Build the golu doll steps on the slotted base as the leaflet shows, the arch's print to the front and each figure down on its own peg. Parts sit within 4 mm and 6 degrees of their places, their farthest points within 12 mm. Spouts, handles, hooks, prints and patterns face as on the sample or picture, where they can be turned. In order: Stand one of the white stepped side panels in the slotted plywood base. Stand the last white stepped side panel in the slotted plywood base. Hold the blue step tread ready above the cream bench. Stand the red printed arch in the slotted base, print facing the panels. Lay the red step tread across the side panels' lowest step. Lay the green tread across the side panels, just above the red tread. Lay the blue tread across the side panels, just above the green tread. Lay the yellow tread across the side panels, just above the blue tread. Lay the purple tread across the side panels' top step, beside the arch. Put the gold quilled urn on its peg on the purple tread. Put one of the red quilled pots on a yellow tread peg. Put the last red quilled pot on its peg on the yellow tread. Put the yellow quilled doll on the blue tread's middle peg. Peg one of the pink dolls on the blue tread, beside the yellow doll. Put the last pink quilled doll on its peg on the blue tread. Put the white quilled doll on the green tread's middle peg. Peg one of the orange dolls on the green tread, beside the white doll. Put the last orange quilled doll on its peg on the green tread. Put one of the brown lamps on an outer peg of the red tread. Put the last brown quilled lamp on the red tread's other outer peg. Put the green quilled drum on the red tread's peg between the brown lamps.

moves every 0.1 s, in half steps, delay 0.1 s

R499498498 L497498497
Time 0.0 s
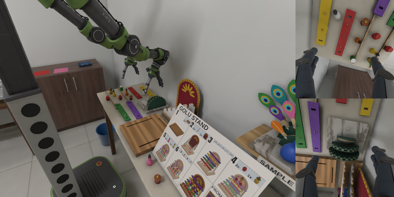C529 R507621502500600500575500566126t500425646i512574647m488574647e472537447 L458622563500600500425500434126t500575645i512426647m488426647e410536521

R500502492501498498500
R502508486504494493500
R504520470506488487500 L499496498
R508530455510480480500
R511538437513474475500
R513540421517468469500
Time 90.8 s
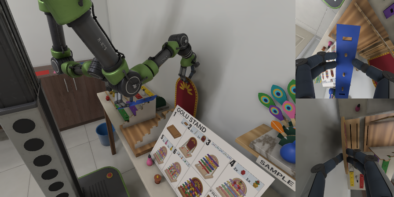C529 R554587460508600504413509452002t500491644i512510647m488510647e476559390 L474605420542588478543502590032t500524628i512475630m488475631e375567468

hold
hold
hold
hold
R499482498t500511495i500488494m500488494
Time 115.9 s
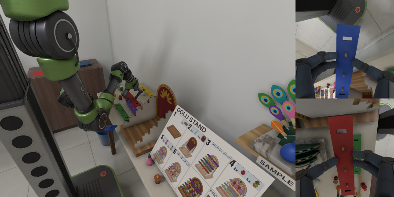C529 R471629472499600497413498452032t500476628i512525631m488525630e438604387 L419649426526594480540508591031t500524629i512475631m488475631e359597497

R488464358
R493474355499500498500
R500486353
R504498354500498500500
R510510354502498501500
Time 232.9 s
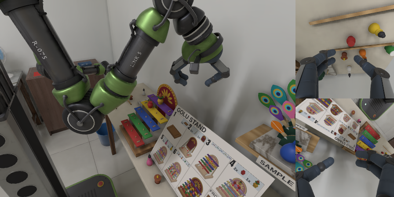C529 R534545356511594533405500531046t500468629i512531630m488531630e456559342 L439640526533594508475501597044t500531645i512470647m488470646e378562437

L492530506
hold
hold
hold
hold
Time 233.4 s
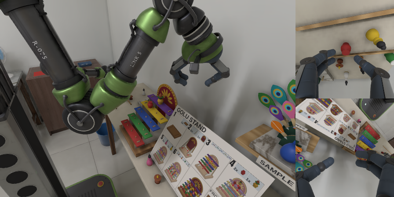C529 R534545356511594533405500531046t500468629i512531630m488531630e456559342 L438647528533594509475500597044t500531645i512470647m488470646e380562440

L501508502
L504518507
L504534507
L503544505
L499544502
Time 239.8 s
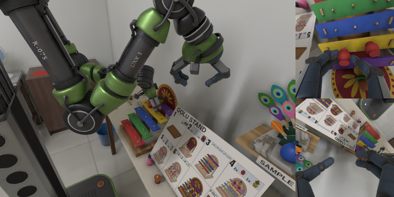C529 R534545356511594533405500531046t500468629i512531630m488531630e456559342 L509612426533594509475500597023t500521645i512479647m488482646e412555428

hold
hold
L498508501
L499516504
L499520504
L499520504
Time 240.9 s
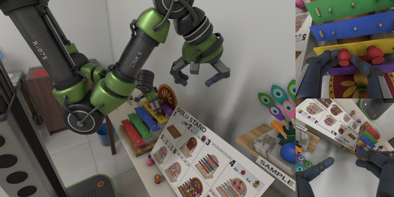C529 R534545356511594533405500531046t500468629i512531630m488531630e456559342 L509617427533594509475500597023t500521645i512479647m488482646e412555428

Lt500492498i500507498m500504499
Lt500497499i500503499m500501499
Lt500501500i500499500m500499500
Lt500502500i500498500m500498500
Lt500503500i500497500m500497500
L498500501t500504500i500496500m500496500
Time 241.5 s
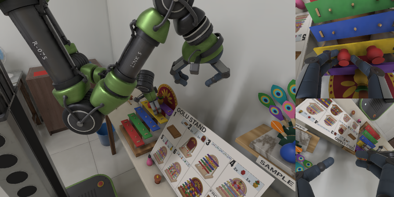C529 R534545356511594533405500531046t500468629i512531630m488531630e456559342 L509617427533594509475500597026t500522646i512477647m488480646e412555428

Lt500506500i500495500m500493500
Li500497500
hold
Lm500498501
L498496499
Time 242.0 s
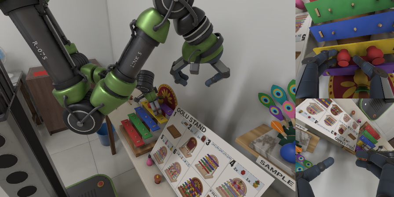C529 R534545356511594533405500531046t500468629i512531630m488531630e456559342 L509617427533594509475500597039t500529646i512472647m488472646e412555428

L498482499
L498464501t500496500i500505500m500504500
L492442506t500495500m500506500
L485430517499498502500t500495500i500505500
L467430539497494503500t500496499i500503499m500503499
L449438565495492505500t500499500i500501500m500501500
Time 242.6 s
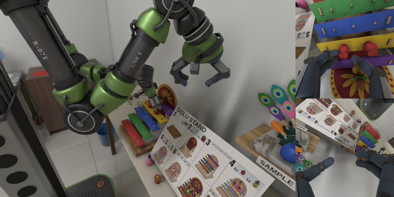C529 R534545356511594533405500531046t500468629i512531630m488531630e456559342 L508610427533594509475500597030t500524646i512477647m488476647e411556428

L428458590494488507500m500501500
L418472606494486507500
L411488615494484507500
L411498617494486507500
L411506617492486508500
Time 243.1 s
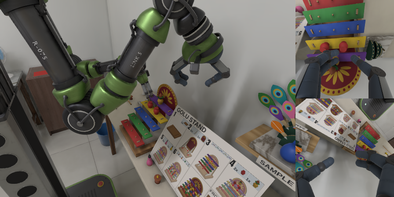C529 R534545356511594533405500531046t500468629i512531630m488531630e456559342 L496601444528596507467503594028t500524646i512478647m488478647e400559434

L411510615492486508500
L411514615492484508500
L411518615494484507500
L411520617494484507500
L411522615494486507500
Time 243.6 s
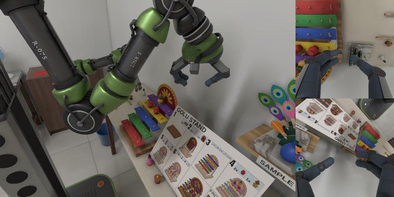C529 R534545356511594533405500531046t500468629i512531630m488531630e456559342 L478603468523597504458507590028t500524646i512478647m488478647e388562439

L413524615492486506500
L414528614492486506500
L414530614492486506500
L414532614492486506500
L414534614492486506500
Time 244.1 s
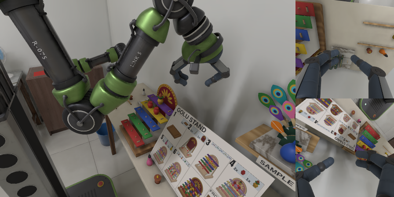C529 R534545356511594533405500531046t500468629i512531630m488531630e456559342 L461609491518598500449510585028t500524646i512478647m488478647e382562439

L414536614492486506500
L414540614492486506500
L414542612492486506500
L417546610492486506500
L417550608493488504500
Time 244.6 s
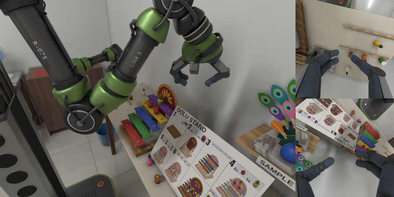C529 R534545356511594533405500531046t500468629i512531630m488531630e456559342 L444617514515599494440513579028t500524646i512478647m488478647e384562443

L420556607493488504500
L423562603493488504500
L429572595495488505500
L439578581495490503500
L456574555
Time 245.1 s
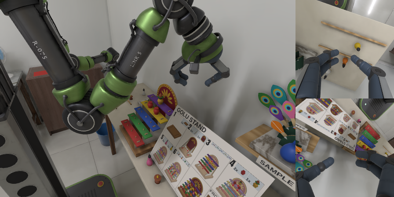C529 R534545356511594533405500531046t500468629i512531630m488531630e456559342 L428628536513599489433517573028t500524646i512478647m488478647e389560455

L475560531499496502500
L489538511
hold
hold
hold
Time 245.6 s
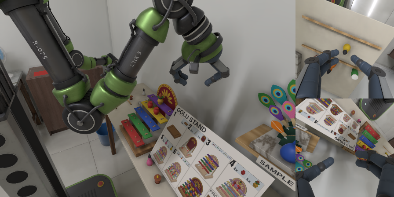C529 R534545356511594533405500531046t500468629i512531630m488531630e456559342 L422640543512599488431517570028t500524646i512478647m488478647e391558463

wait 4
L501500498
hold
hold
L499498498
hold
hold
hold
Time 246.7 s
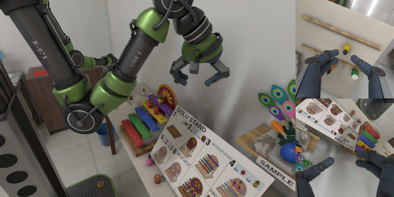C529 R534545356511594533405500531046t500468629i512531630m488531630e456559342 L422640543512599488431516570028t500524646i512478647m488478647e391558463

L500508500
L500518500500502500500
L500534500
L499544498
L499552498
L499550498
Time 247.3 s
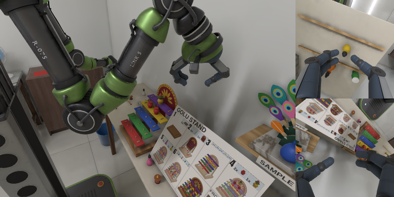C529 R534545356511594533405500531046t500468629i512531630m488531630e456559342 L423645543511599488431516571028t500524646i512478647m488478647e392557465

L498542499
L499532498
hold
hold
hold
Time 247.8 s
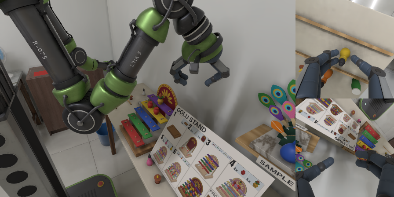C529 R534545356511594533405500531046t500468629i512531630m488531630e456559342 L423653543511599488431516571028t500524646i512478647m488478647e394555468

hold
Lt500495500i500505500m500505500
hold
Lt500495500i500505500m500505500
Lt500495500i500505500m500505500
Lt500495500i500505500m500505500
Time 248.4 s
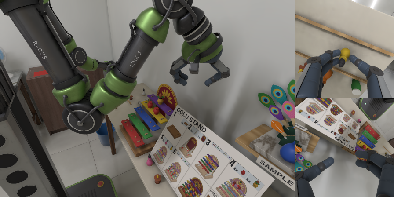C529 R534545356511594533405500531046t500468629i512531630m488531630e456559342 L423653543511599488431516571019t500519646i512482647m488482647e394555469

Lt500495500i500505500m500505500
Lt500495500i500505500m500505500
Lt500495500i500505500m500505500
Lt500499500i500506500m500505500
Lt500498499i500502499m500502499
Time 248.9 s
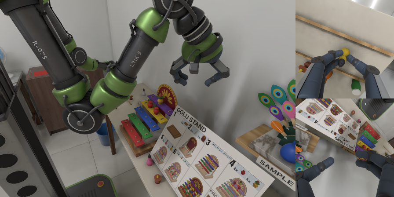C529 R534545356511594533405500531046t500468629i512531630m488531630e456559342 L423653543511599488431516571006t500512646i512488647m488489647e394555469

L498500499t500495498i500503498m500504498
Lt500491496i500505497m500505497
Lt500490496i500507497m500507497
hold
L498490499t500492497
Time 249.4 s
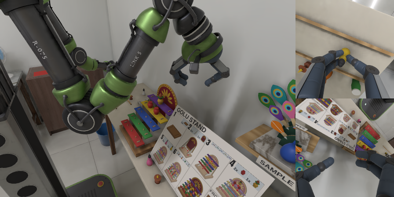C529 R534545356511594533405500531046t500468629i512531630m488531630e456559342 L423653543511599488431516571004t500511645i512489647m488489647e394555469

L498476499
L501454496t500493497i500508497
L505430491
L515412473501504498500
L531404446501508498500
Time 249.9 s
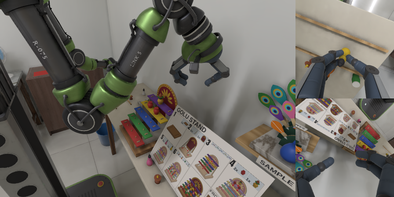C529 R534545356511594533405500531046t500468629i512531630m488531630e456559342 L423646543511599488431516571003t500510645i512489647m488490647e392557465

L548406422499512498500
L561416403499514498500
L568426392499516498500
L572436385499516498500
L573442383499518498500
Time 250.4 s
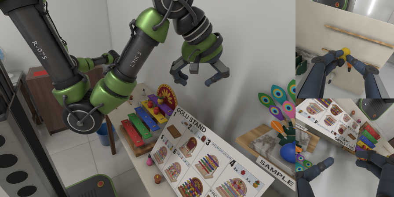C529 R534545356511594533405500531046t500468629i512531630m488531630e456559342 L434628526512599488438517576003t500510645i512489647m488490647e388561451

L573446381499518496500
L576450380499518496500
L576454380499518496500
L576458378499518498500
L576462378499518498500
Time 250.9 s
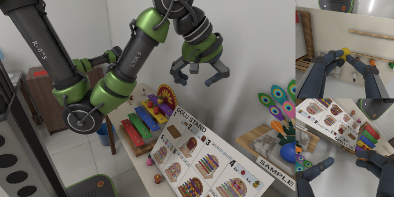C529 R534545356511594533405500531046t500468629i512531630m488531630e456559342 L449618502512598487448517584003t500510645i512489647m488490647e384562442

L576464378499516498500
L578466378499516498500
L579468376498516499500
L579470374498518499500
L577472374498518499500
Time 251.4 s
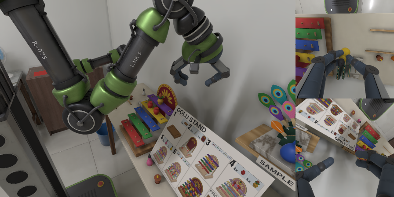C529 R534545356511594533405500531046t500468629i512531630m488531630e456559342 L465611478511598486458518589003t500510645i512489647m488490647e385562440

L577476374498516499500
L577478374498516499500
L575482373498516501500
L575490373499516502500
L573498373499514504500
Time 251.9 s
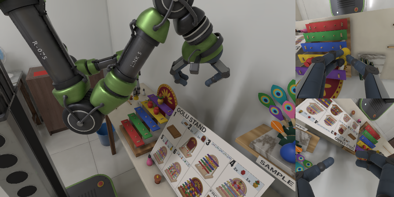C529 R534545356511594533405500531046t500468629i512531630m488531630e456559342 L480606452509598484469518593003t500510645i512489647m488490647e394561439

L569512380499512504500
L560532394499510504500
L542546420
L524552450499504502500
L510544478t500494498i500509496m500507497
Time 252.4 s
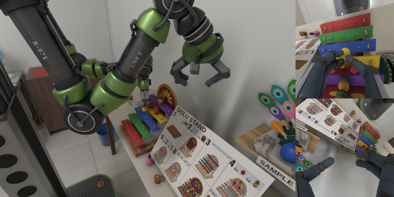C529 R534545356511594533405500531046t500468629i512531630m488531630e456559342 L493612430504599484475516595003t500510645i512489647m488490647e408557434

L502526492
hold
hold
hold
hold
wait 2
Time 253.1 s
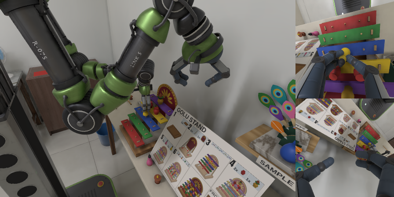C529 R534545356511594533405500531046t500468629i512531630m488531630e456559342 L494616428504599484475517596003t500510645i512489647m488490646e410556433

L495498503
hold
hold
L498500501
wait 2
L501506502
L503514503
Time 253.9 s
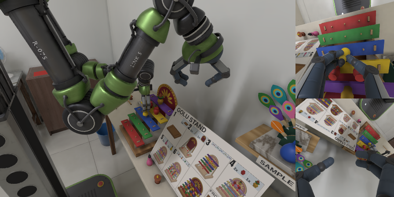C529 R534545356511594533405500531046t500468629i512531630m488531630e456559342 L494616429504599484475517596003t500510645i512489647m488490646e410556433

L503522503
L501524502
L499522502
L498518501
L498512501
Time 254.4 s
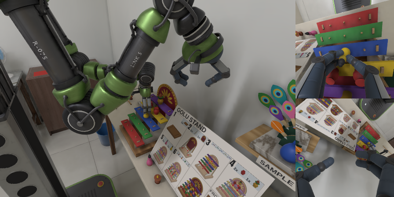C529 R534545356511594533405500531046t500468629i512531630m488531630e456559342 L495620429504599484475517596003t500510645i512489647m488490646e411556433

hold
hold
hold
hold
Lt500497499i500505498m500503499
Lt500501500i500501500m500500501
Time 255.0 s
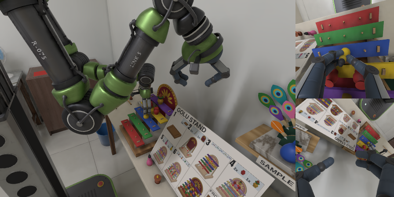C529 R534545356511594533405500531046t500468629i512531630m488531630e456559342 L495621429504599484476517595003t500510645i512489647m488490646e412556433

Lt500502500i500498500m500498500
Lt500503500i500497500m500497500
Lt500504500i500496500m500496500
Lt500508500i500492500m500492500
Lt500508500i500493500
L496498499t500505501i500496500
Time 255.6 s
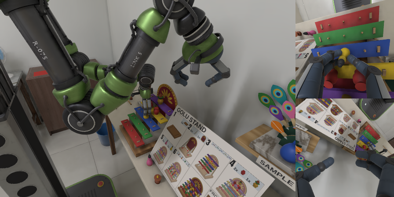C529 R534545356511594533405500531046t500468629i512531630m488531630e456559342 L495622429504599484475517596014t500516645i512484647m488485647e412556433

Lt500501500
hold
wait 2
Rt500498502i500502502m500502502
Rt500488510i500511510m500511510
Rt500473516i500526516m500526516
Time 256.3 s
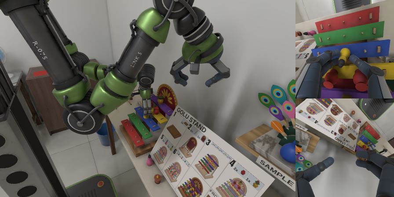C529 R534545356511594533405500531049t500466631i512533632m488533632e456559342 L495622429504599484475517596022t500520645i512480647m488481647e411556433

Rt500465513i500531514m500531514
Rt500472506i500525507m500525507
Ri500513501
Rt500494499i500509499m500509499
Ri500505499
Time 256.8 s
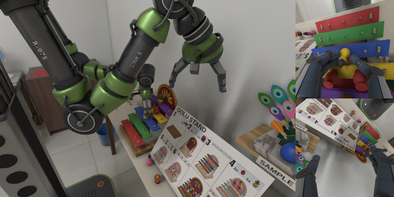C529 R534545356511594533405500531126t500426646i512571647m488571648e456559342 L495622429504599484475517596022t500520645i512480647m488481647e411556433

hold
R498500501500502500500t500508500i500491500m500492500 L498490501
R499506502500508500500t500512500i500488500m500488500 L498474501
R503514503500516500500t500511499i500490499m500489499 L498454501
R507524504501526498500t500511499i500490499m500490499 L498436501
R511532507502536499500t500512500i500489500m500489500 L493422504501502498500t500503500i500498500m500497500
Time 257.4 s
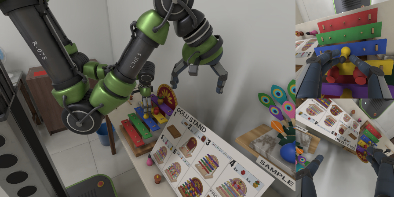C529 R535547356512594532407500536106t500438645i512561647m488561647e456559342 L495618429504599484475517596022t500520645i512480647m488481647e411556433

R512538507502542499500t500513500i500488500m500488500 L487414511499504496500
R514542508502546499500t500513500i500488500m500488500 L469422529500506492500m500498500
R516542509501546496500t500512500i500488500m500488500 L449440551499510487500
R516544510501548496500t500512500i500488500m500488500 L425468571500514484500
R516542510501548496500t500512500i500488500m500488500 L407494585500516484500
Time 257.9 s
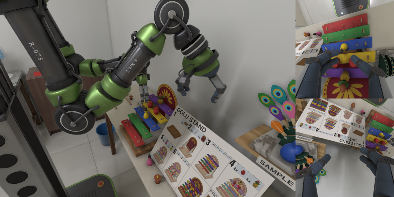C529 R539555357522593529421500562068t500457645i512543647m488543647e449561343 L490603434509598483480518596027t500523645i512478647m488478647e406558434

R516542510501548498500t500512500i500488500m500488500 L395514592502516484500
R516542509501548498500t500512500i500488500m500488500 L388526592504516486500
R518544509501548498500t500510500i500488500m500488500 L389534590503514488500
R519544507501548496500t500503499i500497499m500497499 L389540588503512490500
R519544507501546496500t500503500i500497500m500497500 L393542583505512491500
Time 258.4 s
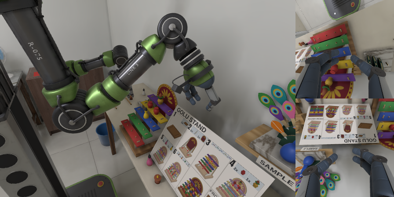C529 R543564359532593520447500585033t500475645i512525647m488525647e446561345 L470606453517597483493519598027t500523645i512478647m488478647e379562437

R518544509501546496500t500502500i500498500m500498500 L396542580505510491500
R518544509501548498500t500507499i500495499m500494499 L407536568504508493500
R518544509501548498500t500501500i500499500m500499500 L428528553503506495500
R517542507501546498500t500504499i500496499m500496499 L451518535
R517540507501544498500t500498501i500500501m500500501 L474510518
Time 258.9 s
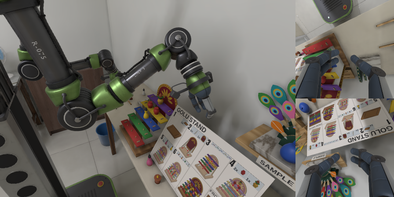C529 R547573360539592509478500597026t500479645i512522646m488522646e448561347 L451614467521596483500517599027t500523645i512478647m488478647e359560431

R515534506501538498500
R511528505501530498500
R507516504501520498500
R502508501
hold
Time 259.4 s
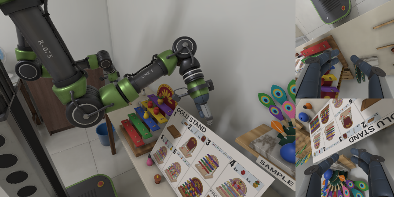C529 R550579361541591500500500600028t500477646i512522647m488522647e452560349 L450615469521596484501516599027t500523645i512478647m488478647e357559429

hold
hold
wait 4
R499498498
hold
hold
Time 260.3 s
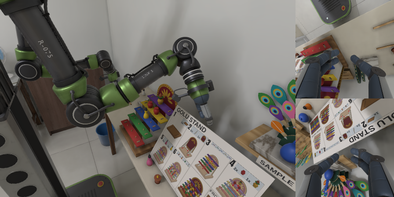C529 R550580361541591500501500600028t500477646i512522647m488522647e453560349 L450615469521597484501516599027t500523645i512478647m488478647e357559429

B502502500
B508510500
L500500500 B517521500
B527533501
B534541502
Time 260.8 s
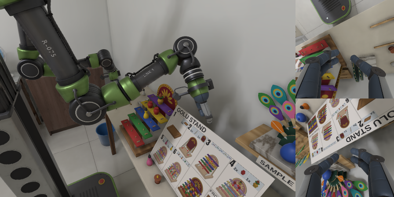C529 R551579366541591500501499600028t500477646i512522647m488522647e453560354 L451614474521597485501516599027t500523645i512478647m488478647e358559434

B538547502
B540549501
B539548501
B536544501
B530537501
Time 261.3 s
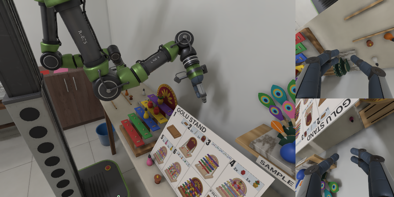C529 R557580401541591500500500600028t500477646i512522647m488522647e459560384 L456615508521596484500517599027t500523645i512478647m488478647e363559464

B523528501
B514517501
hold
hold
hold
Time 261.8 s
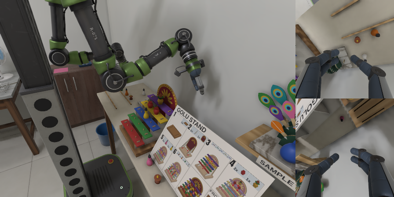C529 R559579415541591500500500600028t500477646i512522647m488522647e461560401 L458615521521596484500517599027t500523645i512478647m488478647e365559480

R499500496
hold
hold
hold
hold
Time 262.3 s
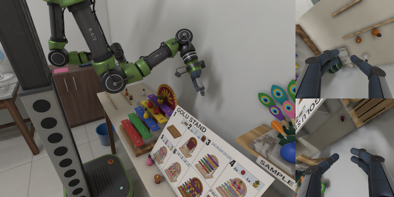C529 R559580413541591500500500600028t500477646i512522647m488522647e462560401 L458615520521597484500516599027t500523645i512478647m488478647e366559480

hold
hold
hold
hold
hold
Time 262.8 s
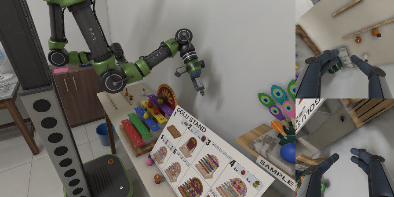C529 R559580413541591500500500600028t500477646i512522647m488522647e461560401 L457615520521597484500516599027t500523645i512478647m488478647e365559480

R503514503501500504500
R509532505501500511500
R519562507505502520500
R528588510507502529500
R532612513509502536500
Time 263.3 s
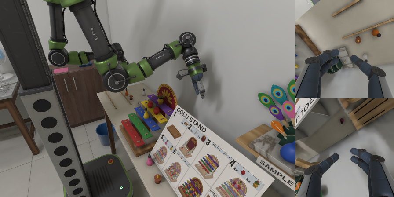C529 R561586414535594501501499600028t500477646i512522647m488522647e464559401 L457615520521596484500516599027t500523645i512478647m488478647e365559480

R532626513509500538500
R525634509511500538500
R514636502512498534500
R492634490515498529500
R475632479515496523500
